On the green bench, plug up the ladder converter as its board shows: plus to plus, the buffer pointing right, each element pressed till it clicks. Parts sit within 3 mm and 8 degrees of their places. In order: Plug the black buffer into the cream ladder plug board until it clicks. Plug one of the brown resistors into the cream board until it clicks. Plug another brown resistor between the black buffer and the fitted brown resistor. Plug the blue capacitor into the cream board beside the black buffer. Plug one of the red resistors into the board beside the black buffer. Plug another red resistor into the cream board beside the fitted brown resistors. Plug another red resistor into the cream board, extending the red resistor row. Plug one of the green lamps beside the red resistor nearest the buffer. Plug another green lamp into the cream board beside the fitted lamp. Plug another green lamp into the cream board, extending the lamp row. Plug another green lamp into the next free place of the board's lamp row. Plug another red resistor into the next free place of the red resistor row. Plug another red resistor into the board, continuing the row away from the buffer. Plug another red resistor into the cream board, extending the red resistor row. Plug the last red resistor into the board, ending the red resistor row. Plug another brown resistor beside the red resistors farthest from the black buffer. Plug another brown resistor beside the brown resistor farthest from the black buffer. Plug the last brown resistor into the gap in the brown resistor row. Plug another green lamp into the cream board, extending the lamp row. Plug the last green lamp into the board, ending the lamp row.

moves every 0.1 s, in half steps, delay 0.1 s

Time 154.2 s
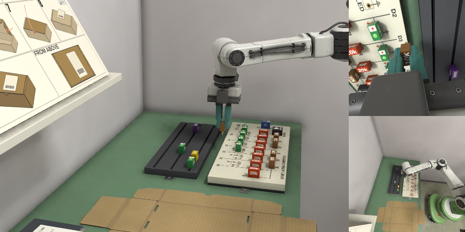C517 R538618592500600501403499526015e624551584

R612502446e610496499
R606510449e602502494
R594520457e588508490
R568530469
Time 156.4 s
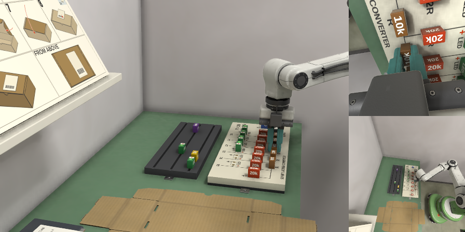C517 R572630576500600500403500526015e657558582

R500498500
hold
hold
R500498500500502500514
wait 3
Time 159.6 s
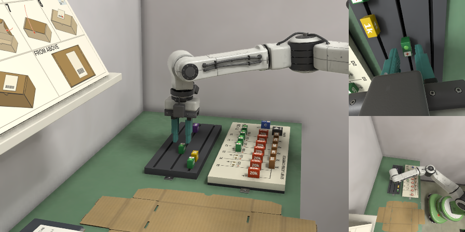C517 R504625582500600500403500526029e589557572

R501534498
R500522500
hold
R500502500
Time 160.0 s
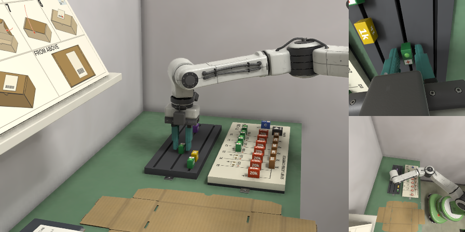C517 R504631581500600500403500525029e588561571

R500500500500500500471
hold
hold
hold
hold
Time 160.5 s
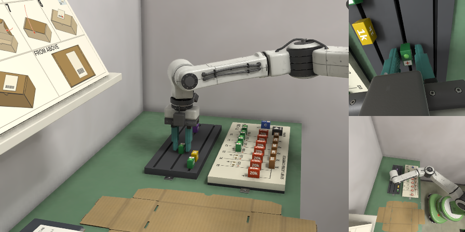C517 R504632581500600500403500525025e588561571

hold
hold
hold
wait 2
R500478500
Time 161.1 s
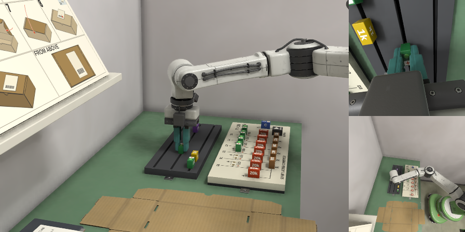C517 R504632581500600500403500525015e588561571

R501456498500502500500
R505442499502512501500e511462509
R514444497500526500500
R523456493500552500500
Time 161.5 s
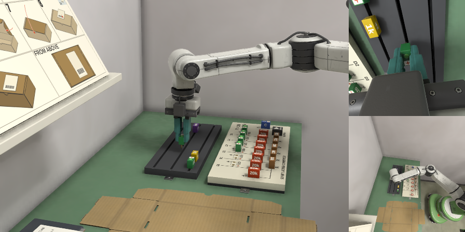C517 R504623581500600500405499531015e589557572

R532476489498576499500
R541488487500592500500
R545496488500600500500e546494521
R546500486498604499500e542488519
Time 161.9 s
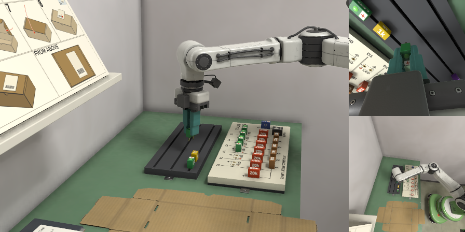C517 R512618579500600501437499578015e597554576

R546500486498604499500e543496517
R544500485500604500500e542498516
R543498487500604500500e543496514
R544500485500604500500
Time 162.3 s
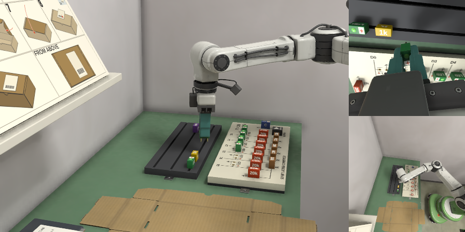C517 R521618576500600501508499600015e606552580

R543500487500604500500
R544500485499604502500e540504511
R546500486497604501500
R546500486498604499500e541496509
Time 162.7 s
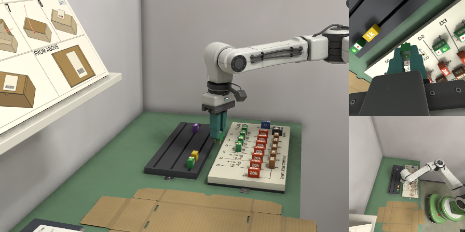C517 R531618573500600500575500566015e615553582

R543504487500602500500
R542514488500596500500
R538528488500588500500
R527532491500566500500
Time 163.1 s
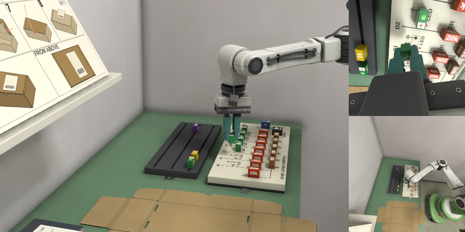C517 R540620570500600500600500500015e624554584

R518524494500540500500e512512500
R508512498500518500500
R503502499500506500500
hold
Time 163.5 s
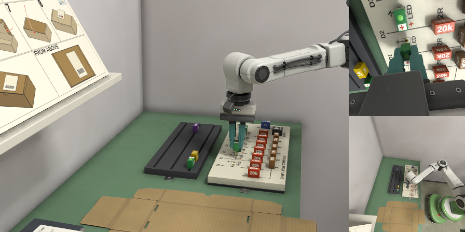C517 R543625569500600500597500474015e627557584

hold
R500508500
R500516500
R501522498
R501522498
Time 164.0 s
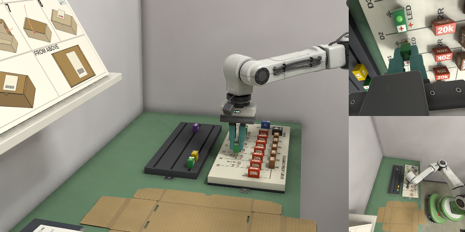C517 R543626569500600500596500474015e627559584

R500524500
R500524500
R500526500
R500532500
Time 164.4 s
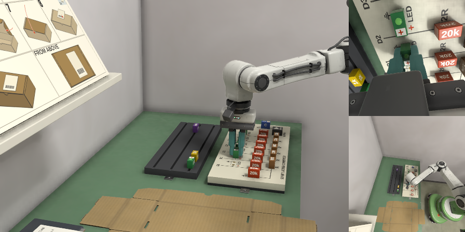C517 R543630569500600500597500474015e627561584

R500528500
R500518500
R500508500
R500500500
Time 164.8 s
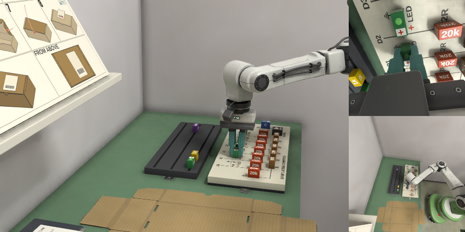C517 R543630569500600500597500474015e627562584

R500498500e502492501
hold
hold
hold
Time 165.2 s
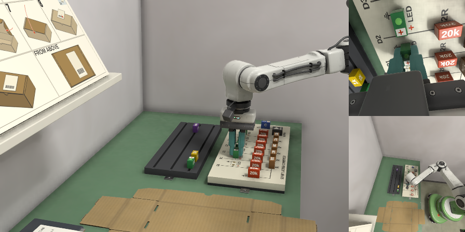C517 R543630569500600500597500474015e627561584

hold
R500496500500500500514
hold
hold
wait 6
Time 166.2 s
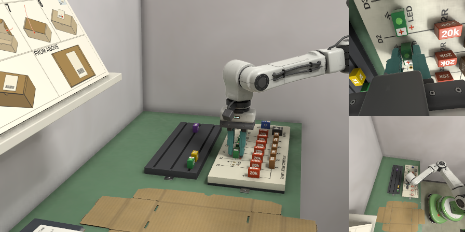C517 R543630569500600500597500474026e627561584

hold
R502498501
R502484501
R498468499
R489464495
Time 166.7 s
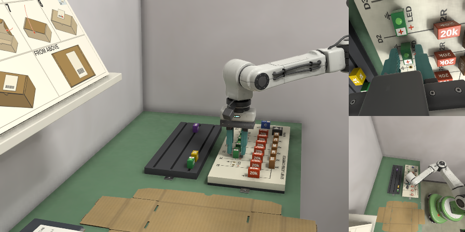C517 R543629569500600500597500474029e627560584

R474472489
R451486477
R428494468e424498487
R413500461e409496480
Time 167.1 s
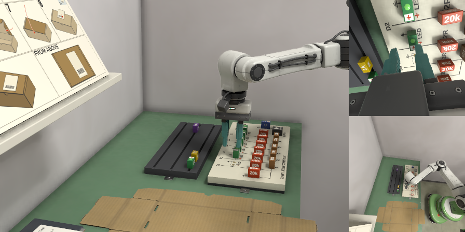C517 R537623567500600500596500474029e622557583

R407500460e406500473
R409500461e411500469
R419500465
R440508475
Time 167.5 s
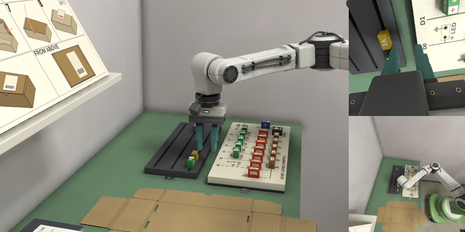C517 R518623558500600500596500474029e602557578

R464516485
R485512493
hold
R500500500
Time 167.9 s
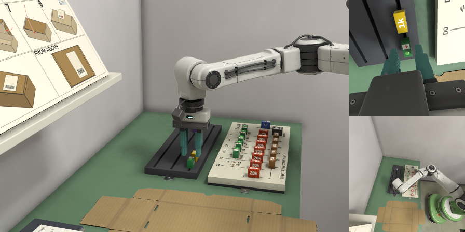C517 R509625555500600500596500474029e593559574

hold
R500502500
R500516500
R501530498
